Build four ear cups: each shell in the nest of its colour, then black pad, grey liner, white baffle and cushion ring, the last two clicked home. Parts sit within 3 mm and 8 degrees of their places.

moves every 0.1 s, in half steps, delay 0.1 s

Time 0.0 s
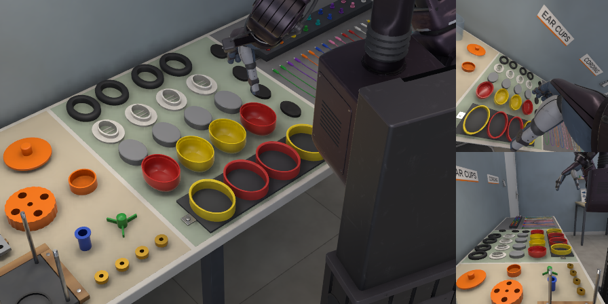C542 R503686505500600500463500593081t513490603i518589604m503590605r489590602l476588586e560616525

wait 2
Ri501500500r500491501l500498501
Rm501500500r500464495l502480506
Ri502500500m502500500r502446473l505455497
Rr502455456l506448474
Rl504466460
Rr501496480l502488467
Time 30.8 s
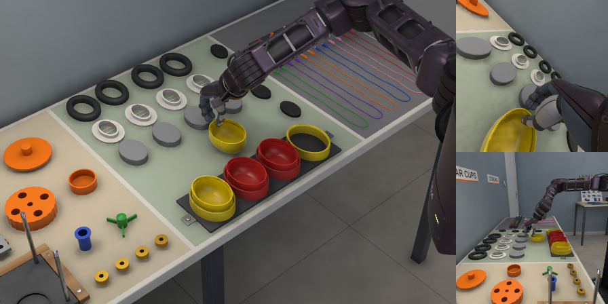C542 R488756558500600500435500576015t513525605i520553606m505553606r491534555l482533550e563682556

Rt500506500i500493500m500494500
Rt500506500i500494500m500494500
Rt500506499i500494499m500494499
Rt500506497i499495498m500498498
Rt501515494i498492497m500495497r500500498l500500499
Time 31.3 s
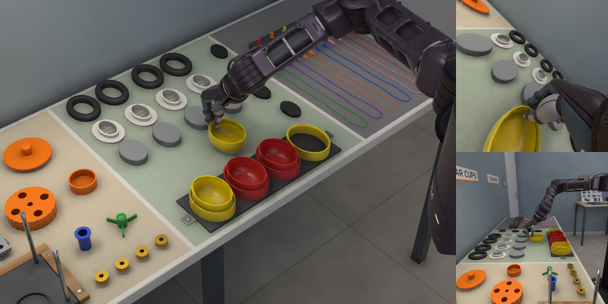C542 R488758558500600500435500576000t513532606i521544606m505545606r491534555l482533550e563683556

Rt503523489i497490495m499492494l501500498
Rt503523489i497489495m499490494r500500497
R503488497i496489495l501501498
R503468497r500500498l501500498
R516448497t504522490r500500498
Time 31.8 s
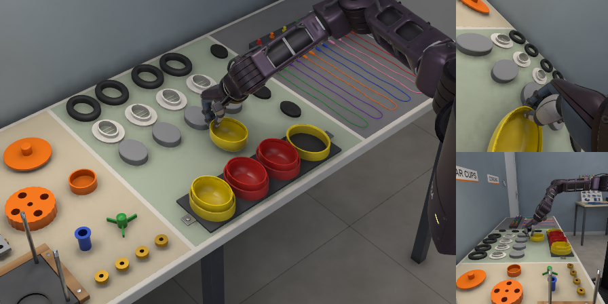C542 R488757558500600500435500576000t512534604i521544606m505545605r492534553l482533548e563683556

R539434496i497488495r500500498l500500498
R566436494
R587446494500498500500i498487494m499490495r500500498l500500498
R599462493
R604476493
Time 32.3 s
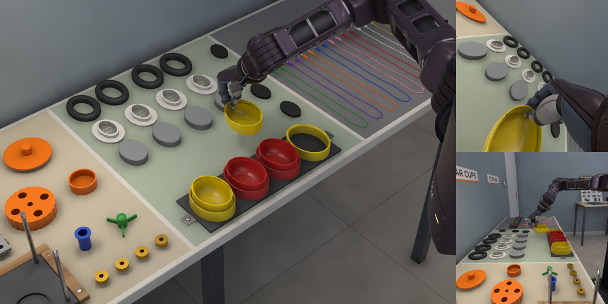C542 R502743557500600500434500576000t512534604i517545606m504544604r492534550l482533545e583681562

R606490492i499486494m501492496r500501498l500501499
R607502491499498498500e610530496
R594512491e600530491
R573516493502498499500
R546514495t502522490i502485493r500501499l500501499
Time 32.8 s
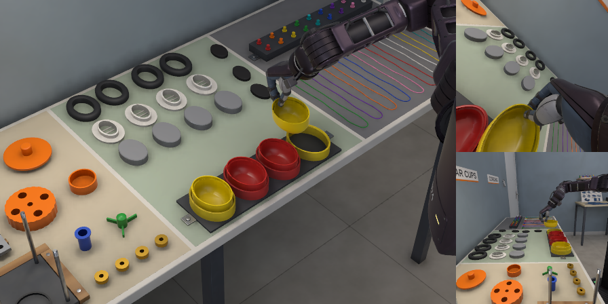C542 R525741556499600500434500575000t512534604i515546606m504544604r492534548l482534543e604686562

hold
R504502499499500498500
hold
hold
R502510493500492500500
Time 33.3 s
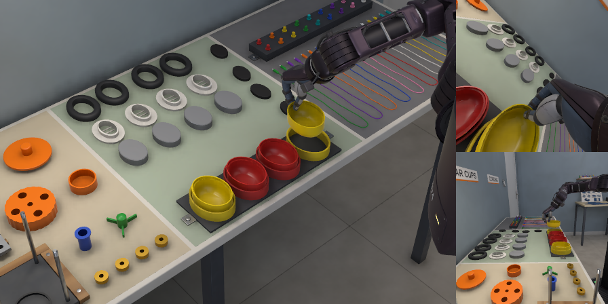C542 R531743556500600500433500575000t512534604i514545605m505544604r492535547l482535543e611688560

R502522490500482500500
R502538490500476500500t501522490i502484494m500493497r499501500
R502548493500476500500
R502544496500484500500
R502532496t501522490i499488495m500492496
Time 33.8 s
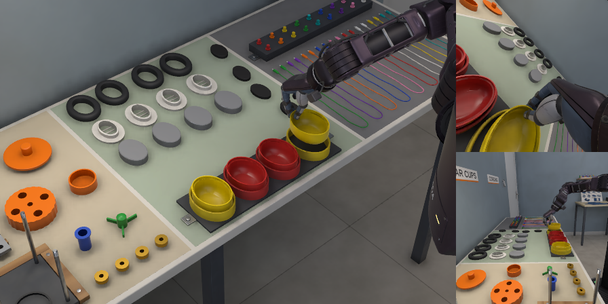C542 R532751554500600500422500563000t511533604i518544606m505545605r491536547l482535543e612688560

R500522497i499490496m499491495
R499516498t501517493i499492496m499493496
R499512498t500505498i500497499m499497499
R499508498t499498500i499500500m501501500
Rt499496500i499502500m501503500
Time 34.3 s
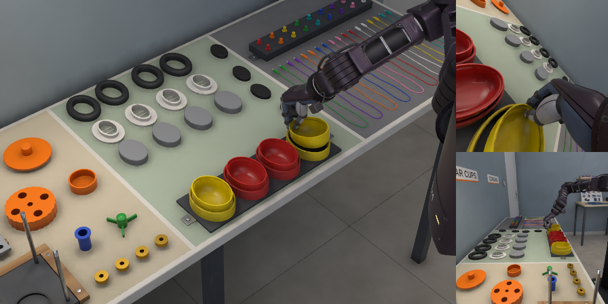C542 R532756554500600500422500562000t512534604i520545606m504545605r491536547l482535543e610688561

Rt499495500i499504500m500506500
Rt500493500i500512500m500508500r500498502l500499503
Rt501493500i501511499m500506500r501497503
Rt501497500i501510499m500505501r500499505l501498505
Ri501502499r500500504l500499502
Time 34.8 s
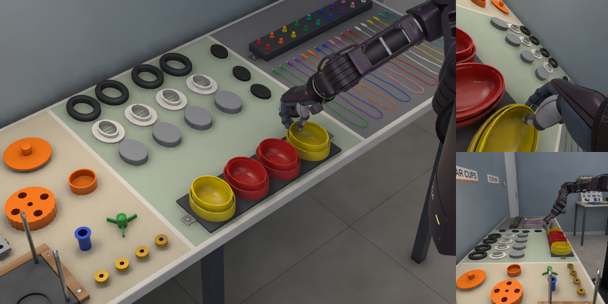C542 R532757554500600500422500562017t512524605i519555605m505553605r492534549l482534545e610688561

R498486501i501498500r500500503
R497464505500502500500t500501500r500499502l500500501
R486454527500506500500t500487500i500511501m500513500r500500502
R471464559500512500500t500475500i500524500m500525500r500500502
R460480583500518500500t500476500i500524500m500524500l501500501
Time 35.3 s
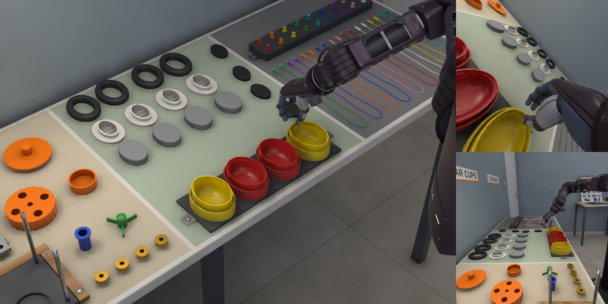C542 R530750558500600500423500564028t512520605i520560606m505560606r492533554l482533548e611687561

R457490594500520500500r500500501l500500501
R456494597503520500500l500500501
R455498596503520500500l500500502
R455502596503520500500
R455504596501518502500
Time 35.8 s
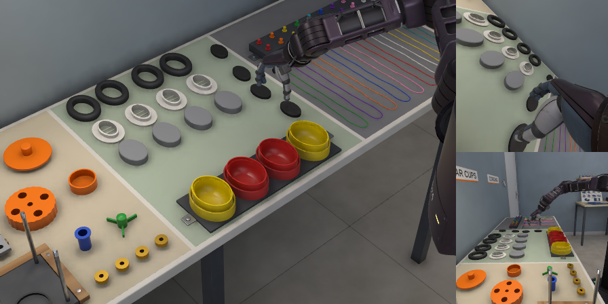C542 R520749579500600500434500575068t512499605i520580605m505580606r492534555l482533549e601685562

R457508594501518502500
R458510596502520499500
R462512585502518499500
R469510566503514500500
R481508542
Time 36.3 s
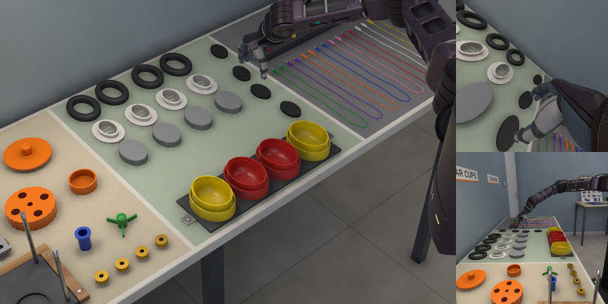C542 R509751605501600499448501585068t512499605i520580605m505580606r492534555l482533550e579684561

R493504519503504500500
R500500503
hold
hold
R491510511e474502494
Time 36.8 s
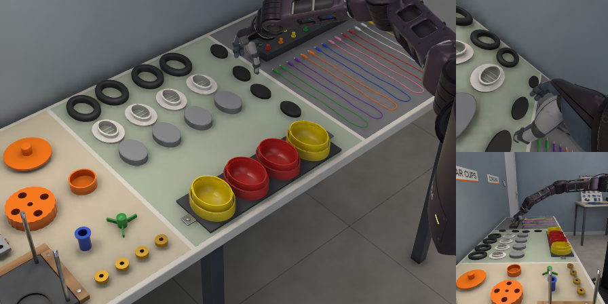C542 R507752609500600500450500587068t512499605i520580605m505580606r492534555l482533550e577685560

R480524522e447512484
R475532523e441520479
R483536517
R492534509
R497528503t500504500i500495500m500496500
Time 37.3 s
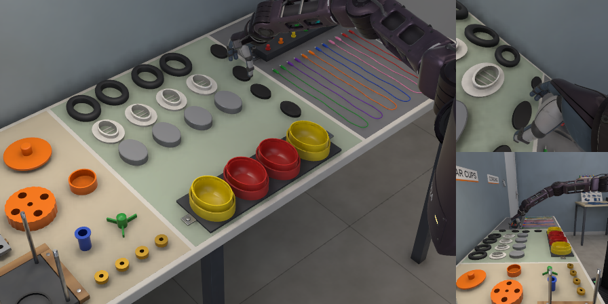C542 R503759613501600500450500587068t512499605i520580605m505580606r492534555l482533550e565689556

R502520499
R502514496t500504500i500495500m500495500
Rt500504500i500495500m500495500
Rt500504500m500495500
Rt500501500i500499500m500499500
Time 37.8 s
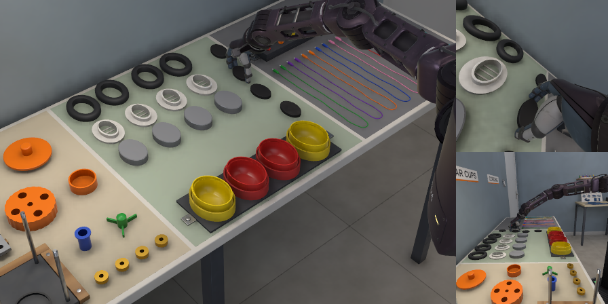C542 R503763614500600500450500587057t512504605i520573605m505575605r492534555l482533550e563692555

Rt500505500i500498500m500498499r500500499l500500498
Rr500500498
Rm500496500l501500498
Rt500505500i499497500r500500498l501500498
Rm500496500r500500498
R502496496l500500498
R505480490i500498500m500496500r500501498l500501499
R510462481500498500500
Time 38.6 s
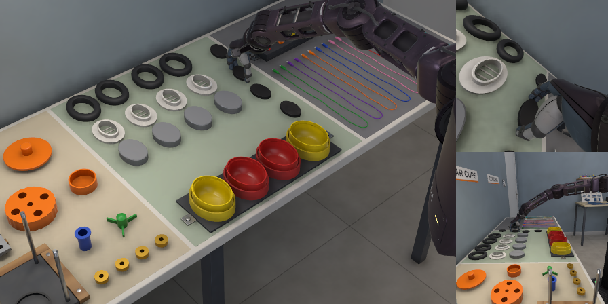C542 R503763614500600500450500587054t512506604i520571605m505574605r492533552l482533547e564691556

R525452452498496501500
R539454425498494501500
R547460407500492500500
R551466399500490500500
R553474395500490500500
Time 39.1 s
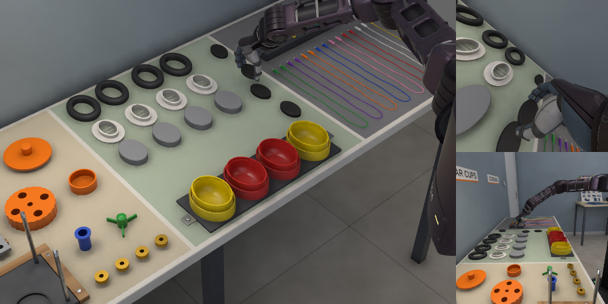C542 R509754601500600500447500585054t513506604i520571605m505573605r492534551l482534546e582684561

R554480394500492500500
R554486394499492498500
R554490394499492498500
R553492392499492498500
R553496392499492498500
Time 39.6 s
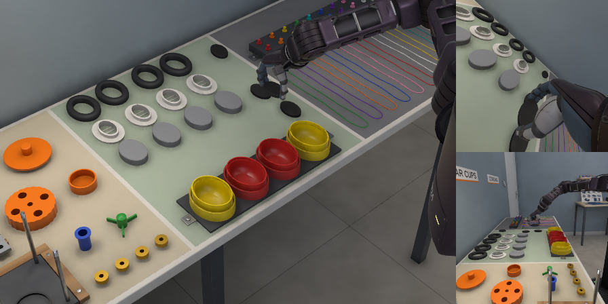C542 R524749573499600501440499580054t513506604i520571605m505573605r492534551l482534546e605686562

R554500394497492497500
R553502398497492497500
R544504413499492498500
R532506436499494498500
R517506465
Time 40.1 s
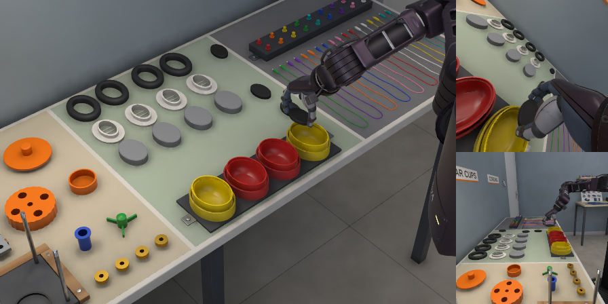C542 R535748551499600501436499577054t513506604i520571605m505573605r492534551l482534546e610686561

R506502485
hold
hold
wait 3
R499502498
hold
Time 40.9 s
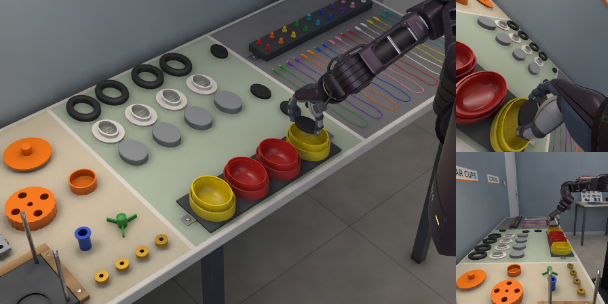C542 R537749547500600500435500576054t513506604i520571605m505573605r492534551l482534546e610686561

hold
hold
R504510492500502500500
R508518488500504500500
R507522489e490494503
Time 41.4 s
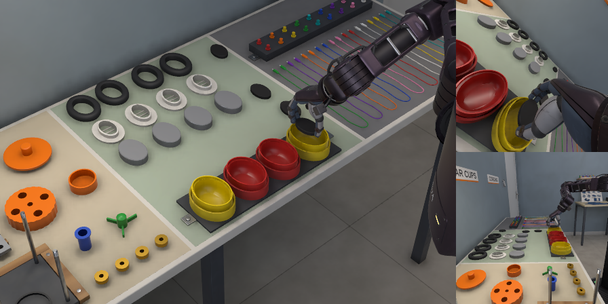C542 R538750546500600500435500576054t513506604i520571605m505573605r492534551l482534546e610686561

R503518495t500504500m500497500e487490503
R500510497t500501500i500499500m500499500e493494501
Rt500499500i500501500m500501500
Rt500497500i500504500m500503500
Rt500497500m500504500
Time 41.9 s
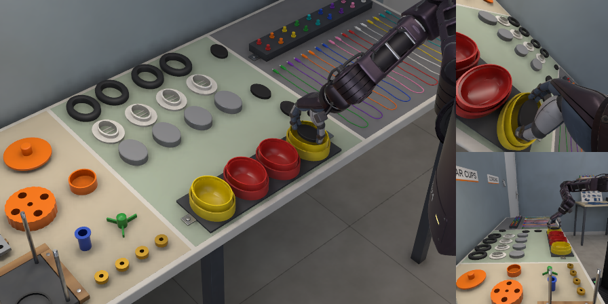C542 R539753545500600500436500577056t512504604i520571605m505574605r492534551l482534546e607685561

hold
Ri500503500m500501500r500500502l500500501
Rl500499502
R499498498
R499486498r500500501
R500474497
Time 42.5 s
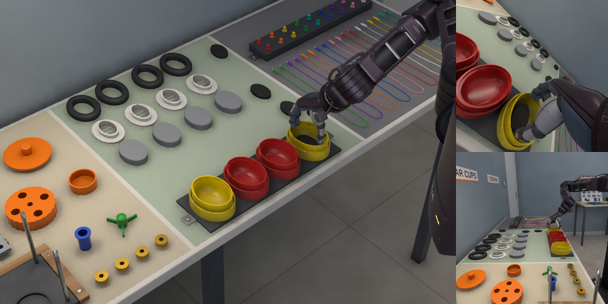C542 R538753545500600500436500577062t512502604i520576605m505577606r492534553l482533548e607685561

R500478497r500500501l500500501
Rr500500502
Rl500500501
hold
Rl501500501
R493496511500502500500t500497500i500503500m500503500
